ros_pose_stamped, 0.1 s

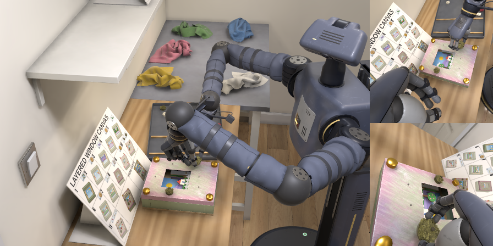R 470 -90 108, 0 0 -100, 72 69 0, 36, tips 15 21 124, 24 72 125, 6 73 126, -10 43 56, -22 42 50. L 529 192 345, -36 14 -92, -45 84 30, 4, tips 15 -37 125, 24 -56 125, 6 -56 125, -10 -40 67, -22 -39 60. Base. Camera 664 1133 1165, -10 -80 -59, -99 14 -2
right_pose: {position: {x: 0.4700, y: -0.0903, z: 0.1077}, orientation: {x: -0.392, y: -0.920, z: 0.002, w: 0.002}}
right_gripper: {position: 0.0364}
right_thumb: {thumb_x: 0.0149, thumb_y: 0.0210, thumb_z: 0.1244}
right_index: {index_x: 0.0236, index_y: 0.0716, index_z: 0.1253}
right_middle: {middle_x: 0.0060, middle_y: 0.0732, middle_z: 0.1255}
right_ring: {ring_x: -0.0103, ring_y: 0.0429, ring_z: 0.0556}
right_little: {little_x: -0.0220, little_y: 0.0420, little_z: 0.0505}
left_pose: {position: {x: 0.5295, y: 0.1916, z: 0.3448}, orientation: {x: 0.255, y: -0.946, z: -0.118, w: 0.158}}
left_gripper: {position: 0.0043}
left_thumb: {thumb_x: 0.0153, thumb_y: -0.0369, thumb_z: 0.1248}
left_index: {index_x: 0.0242, index_y: -0.0563, index_z: 0.1251}
left_middle: {middle_x: 0.0063, middle_y: -0.0560, middle_z: 0.1249}
left_ring: {ring_x: -0.0098, ring_y: -0.0402, ring_z: 0.0666}
left_little: {little_x: -0.0216, little_y: -0.0391, little_z: 0.0598}
base: {forward: 0.0000, left: 0.0000, turn_left: 0.000}

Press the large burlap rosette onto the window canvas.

right_pose: {position: {x: 0.4732, y: -0.0284, z: 0.1194}, orientation: {x: -0.393, y: -0.920, z: 0.001, w: 0.002}}
right_gripper: {position: 0.0220}
right_thumb: {thumb_x: 0.0161, thumb_y: 0.0322, thumb_z: 0.1225}
right_index: {index_x: 0.0231, index_y: 0.0670, index_z: 0.1245}
right_middle: {middle_x: 0.0060, middle_y: 0.0668, middle_z: 0.1240}
right_ring: {ring_x: -0.0105, ring_y: 0.0432, ring_z: 0.0555}
right_little: {little_x: -0.0213, little_y: 0.0411, little_z: 0.0509}
left_pose: {position: {x: 0.5292, y: 0.1915, z: 0.3452}, orientation: {x: 0.256, y: -0.946, z: -0.117, w: 0.159}}
left_gripper: {position: 0.0042}
left_thumb: {thumb_x: 0.0153, thumb_y: -0.0371, thumb_z: 0.1247}
left_index: {index_x: 0.0240, index_y: -0.0568, index_z: 0.1255}
left_middle: {middle_x: 0.0063, middle_y: -0.0558, middle_z: 0.1251}
left_ring: {ring_x: -0.0099, ring_y: -0.0402, ring_z: 0.0667}
left_little: {little_x: -0.0215, little_y: -0.0391, little_z: 0.0599}
